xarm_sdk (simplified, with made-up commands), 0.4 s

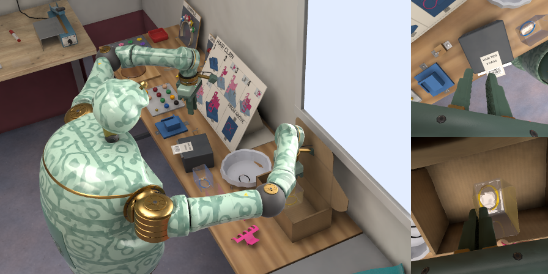R 591 -129 106, -1 1 -100, -11 -99 -1, 2. L 472 273 231, 0 0 -100, -79 -61 0, 20. Base. Camera -261 -1221 1479, 35 68 -64, 85 -51 -8
right.set_servo_cartesian([591.0, -129.2, 105.7, -179.6, 0.6, -6.5])
right.set_gripper_position(13)
left.set_servo_cartesian([471.9, 273.4, 230.8, -179.9, 0.0, -52.4])
left.set_gripper_position(155)
base.move(0.0, 0.0, 0.0)

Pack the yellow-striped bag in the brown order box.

right.set_servo_cartesian([592.0, -128.9, 63.8, -179.7, 0.1, -6.5])
right.set_gripper_position(30)
left.set_servo_cartesian([471.8, 273.6, 230.8, -179.9, 0.0, -52.4])
